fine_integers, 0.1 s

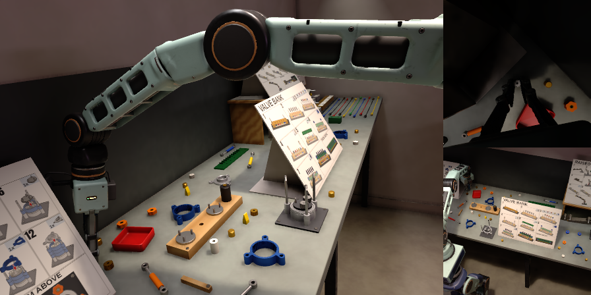R 734 180 24, 11 18 -98, 86 -52 0, 16. Base. Camera 181 474 411, 50 -80 -31, -86 -49 -12
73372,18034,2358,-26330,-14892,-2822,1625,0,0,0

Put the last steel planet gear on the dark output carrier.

73373,17984,2761,-26332,-14890,-2828,46,-6,3,2
